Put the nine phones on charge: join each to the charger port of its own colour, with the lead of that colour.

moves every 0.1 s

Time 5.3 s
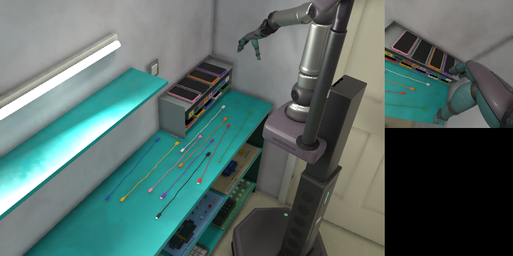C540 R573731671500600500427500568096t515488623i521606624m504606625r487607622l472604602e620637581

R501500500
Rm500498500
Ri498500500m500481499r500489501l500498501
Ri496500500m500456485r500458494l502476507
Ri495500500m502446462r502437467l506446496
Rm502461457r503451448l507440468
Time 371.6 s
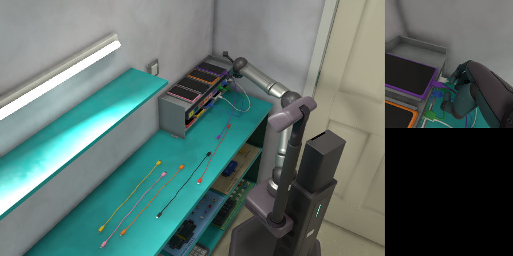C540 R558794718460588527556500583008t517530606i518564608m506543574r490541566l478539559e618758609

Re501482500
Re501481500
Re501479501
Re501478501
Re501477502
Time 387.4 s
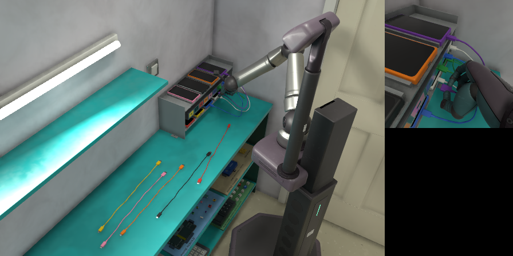C540 R545809696461589525553500585005t519532607i518558610m506545563r490543556l478542551e618707641

R519496481500486500500e528488489
R518498472500479500500
R508502467500476500500
R492508465500475500500
R480513464500475499500
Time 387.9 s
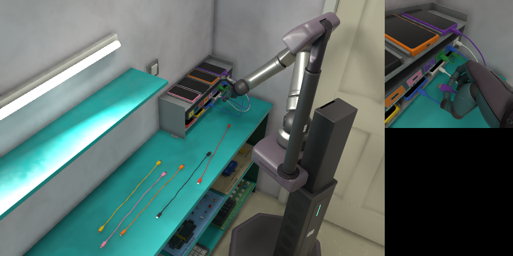C540 R548810685456589513527500596005t519532607i518558610m506545563r490543556l478542551e627704637

R472516463500475499500
R469518463500475499500e497516512
R471519463500475499500e498520514
R476522464500475500500
R482526465500475500500
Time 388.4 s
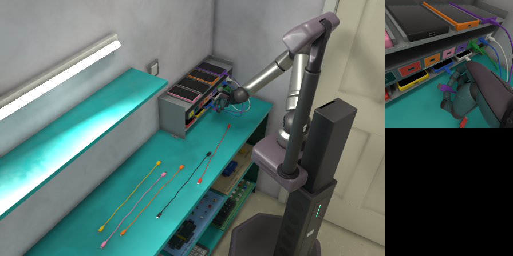C540 R537818670455589497493500600005t519532607i518558610m506545563r490543556l478542551e626710641

R488530466500475500500
R494534467500476499500
R499537468500476499500
R501536473500480500500
R502534480500485500500
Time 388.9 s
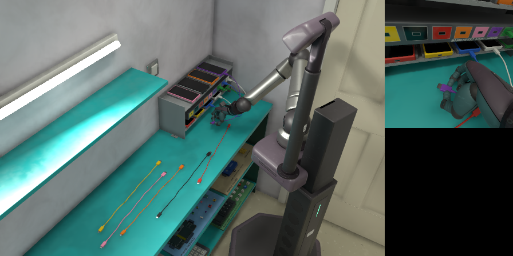C540 R534832657459590483462500592005t519532607i518558610m506545563r490543556l478542551e629723647

R502530488500491500500
R501526494
R501518497
Rt500504497i502492496
R501504499t500502499i500497499
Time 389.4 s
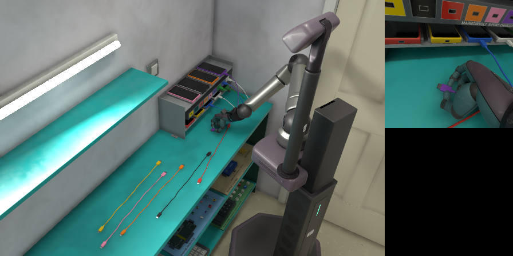C540 R535840655460590481456500590005t519532607i519558610m506545563r490543556l478542551e631733651

R501502500t500499500i500501500
R500503500t500496500i499503500
R500503499t500495501i500504500
R500503499t500496500i499504500
hold
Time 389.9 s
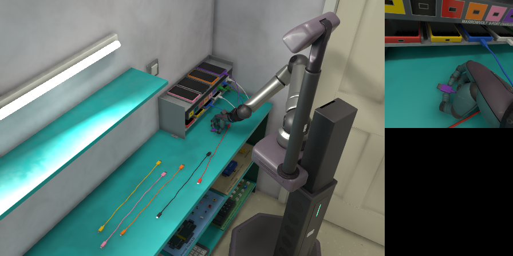C540 R535841655460590481456500590010t519528607i518560608m506545563r490543556l478542551e631734651

Rt498505499i500495499m500498512r500497510l501497509
hold
hold
Rt499502499i500498499m500501502l500500501
R501502499t500508496i502493495m500501498r500501498l500501498
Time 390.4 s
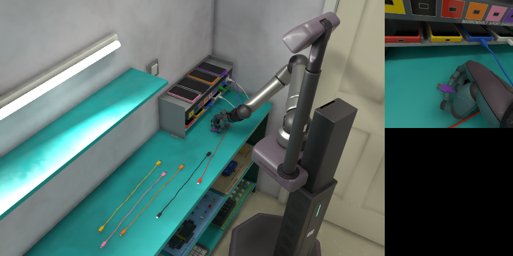C540 R535841655460590481456500590005t518531607i518558608m507543574r490540566l479539559e631734651

Rt501513494i503488493m500500497r500500497l501500497
R501501499t500513493i502487492m500500497r500500497l501500497
R500497500t500513494i500485492m500500497r500500497e505501500
R501492500i494485491m500500497r500500497l500500498e504495498
R501482500t502513493i497485490m500500497r500500497l500500498
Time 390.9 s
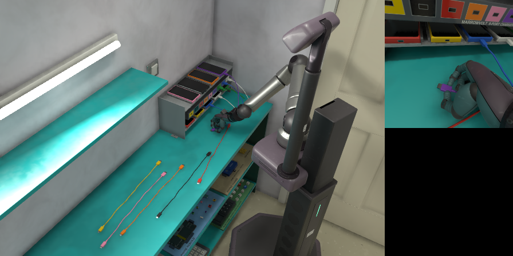C540 R535840655461590481456500590004t518532607i519558609m507544569r490540561l479539555e632734651

R501474499t502509495i502488493m500500497r500501497l500501498
R500477498t501505496i501492495m500500497r500501497l500501498
Rm500500497l500501498
R500494499t500505497m500500497r500501498l500501498
Rm500501498
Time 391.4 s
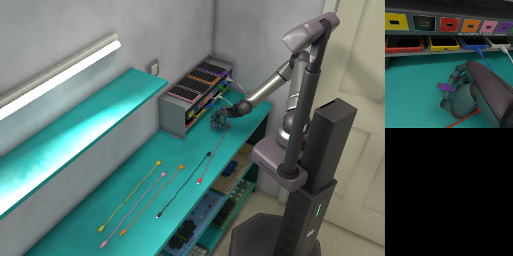C540 R535834655460590481457500590004t520532607i519558609m507544564r490541557l478541552e631726648

hold
Rm500501499r499501499l500501499
hold
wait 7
R505485500501500500500
R509471501501501500500
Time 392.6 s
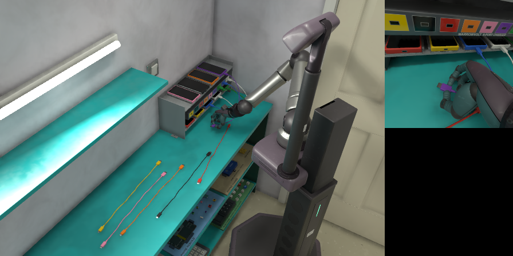C540 R535833655460590481456500590005t520532607i519558609m507545563r490542556l478542551e632726648

R514461505501508499500
R516461510500516499500
R518465516500522500500
R518468521500524500500e498466479
R519470524500525500500
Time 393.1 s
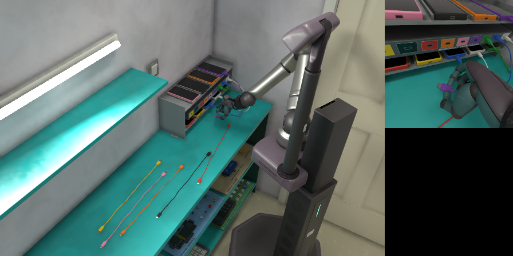C540 R541819660458590490475499597005t520532607i519558609m507545563r490542556l478542551e632709640

R519471525500526500500
R517473526500526500500
R515477528500526500500
R512482531500525500500
R510487534500525500500e485492497
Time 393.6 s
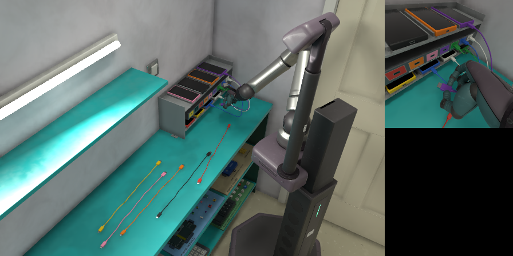C540 R548809671457590505511500599005t520532607i519558609m507545563r490542556l478542551e628698632

R508491537500525500500e484500503
R506495539500526500500
R503499540500526500500
R498502539500524500500
R490505536500518500500
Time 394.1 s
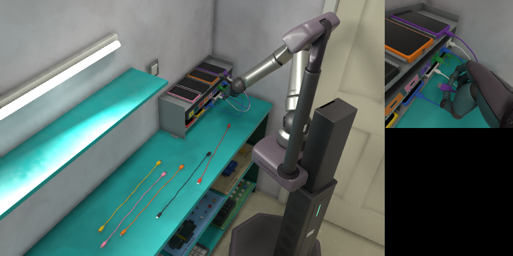C540 R550807687461590519544500590005t520532607i519558609m507545563r490542556l478542551e621700635

R485507530500512500500
R487507520
R492504510
hold
hold
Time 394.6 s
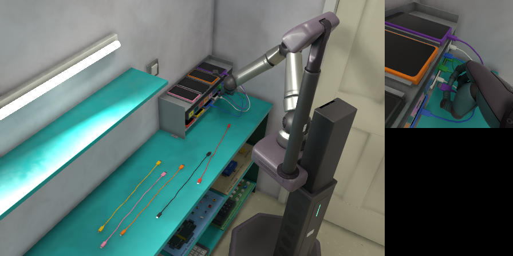C540 R546809696463590523553500585005t520532607i519558609m507545563r490542556l478542551e615705639

hold
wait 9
R496498502502499499500
R492498505503498498500
R489498506503498498500
R491499505
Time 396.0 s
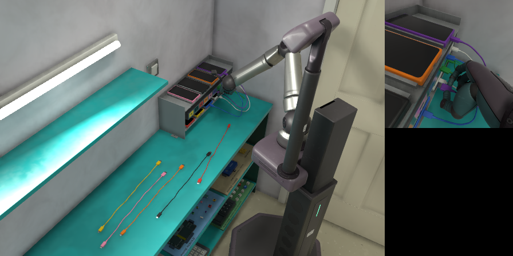C540 R544809697464590524552498585005t520532607i519558609m507545563r490542556l478542551e613706640

R493499504
R495498503
R495498502e497505503
R495499501500501500500e497505503
R496499501e497505503
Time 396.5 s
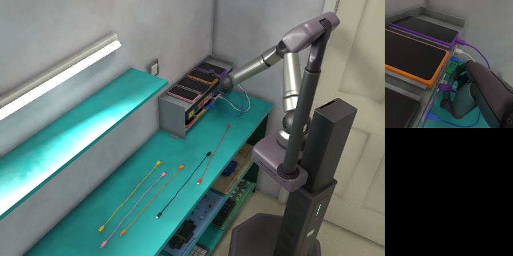C540 R541809699464590525552497585005t519532607i519558609m507545563r490542556l478542551e611707641

Rt500506497i501490494r500501500
Rt501508496i502488493
Rt501509495i502487492
Rt501511494i502486491
Rt501512494i500484490
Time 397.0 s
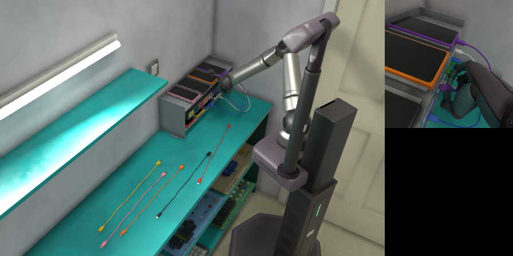C540 R541809699465590525553497585004t519532607i521558608m507545563r490543556l478542551e611708641

hold
Rt502513493
hold
hold
hold
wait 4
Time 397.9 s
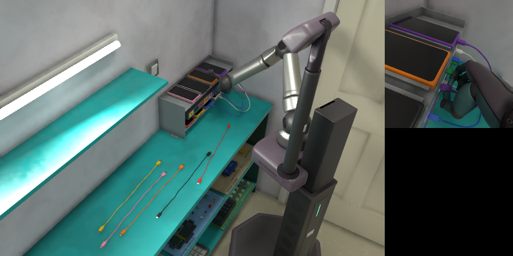C540 R541809699465590525552497585005t520532607i519558608m507545563r490543556l478542551e611708641

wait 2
R496499500499501501500
R493499501497502502500t502520488i504479484m500500501
R490499502t503527481i506473477
R489499503498502501500t503528481
Rt504529480i507472477m500500499
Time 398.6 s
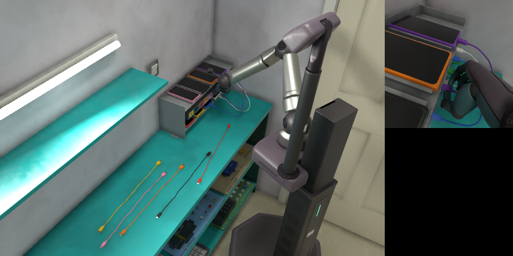C540 R539809700464590524555500584005t518533607i518559608m507545564r490543556l478542551e610709641

hold
Ri508471476
hold
hold
hold
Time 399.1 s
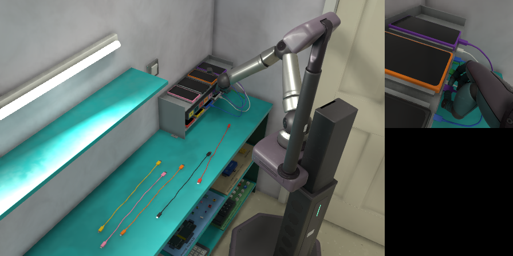C540 R539809700464590524555500583004t518533607i518559609m507545563r490543556l478542551e610709642

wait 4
R496499500501497500500t503515492i504483490
R498499500502495499500t500499500i500499500
R498499499503495499500t500498500i500502500
Rt500495501i499504500
Rt500493501i499507499m500499503r500499502l500499501
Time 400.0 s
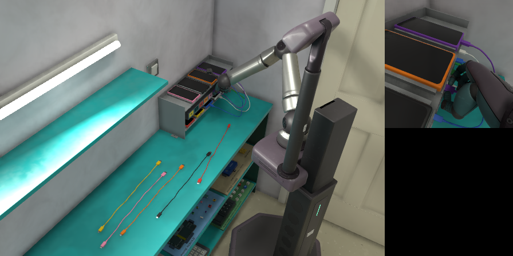C540 R538809700464590524551497586008t517531607i518562609m507545563r490543556l478542551e610709641

Rt500497500m500499507r500500504l501497503
Rt500500499i500503499m500498507r500499505l500499503
R503499499i500500499m500500506r500499503l501498504
R507499497m500500505r500497504l501499505
R513500493i500499500
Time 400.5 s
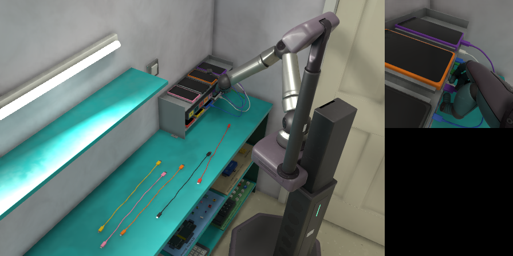C540 R539809700464590525551497586012t517528607i517566607m507543572r490541562l479539556e610708641

R517500490r500499503l500501503
R519500489r500500502l500500502
R514500492
Rr500500501
hold
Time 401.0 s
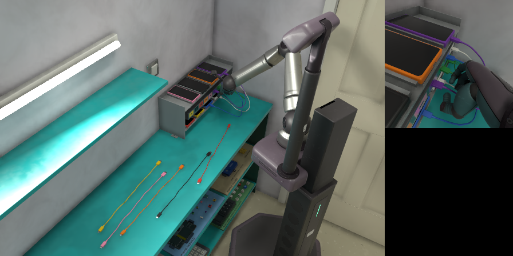C540 R544809697464590525551497586012t517528607i517566608m507543574r490540565l478539560e613706640

Rm500500501
hold
hold
R503490499500501500500t500502499i500498499
R506483500499502501500t500505498i501496498m500500498r500501498l501501498
R511480506t500502499i500498499m499500500r500501500l501500500
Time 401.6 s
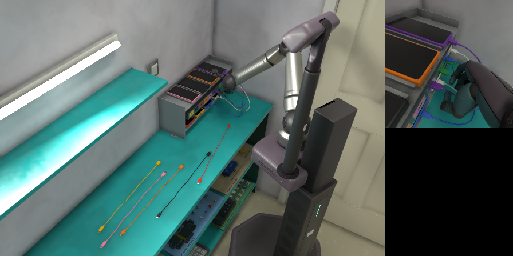C540 R545806697464590525552497585007t517531605i518563606m507543573r490540564l479539559e614704638

R513484513t500499501i500501501r500500501
R514491520499501501500t500498501m500500501l500500501e514500500
R514498523i500501501
R512504522499500501500
R509507518499500501500
